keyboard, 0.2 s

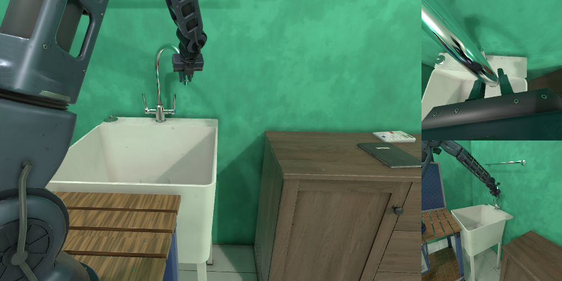R -103 182 1032, -18 73 66, 96 0 27, 27. Camera 720, 0 41 91, 100 -1 0

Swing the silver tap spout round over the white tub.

> d1 x27
